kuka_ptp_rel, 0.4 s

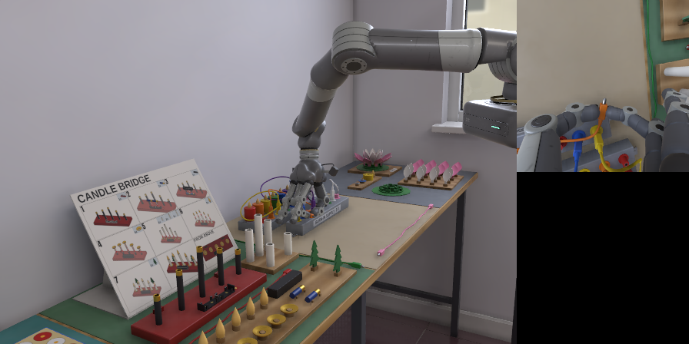R joints 5 81 -53 90 -74 -80 75, 506 -314 62, 5 25 -97, 78 59 20, 8, tips 0 -17 157, 30 106 171, 0 14 160, -30 102 174. Torso joints 916. Base. Camera 798 1182 570, -9 -97 -23, -99 10 -4

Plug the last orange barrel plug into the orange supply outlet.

PTP_REL {A1 0.77, A2 1.64, A3 0.76, A4 -2.98, A5 -0.13, A6 0.55, A7 1.12}
GRIP(0.0)
SET_index({index_x 0.0, index_y -4.0, index_z 2.3})
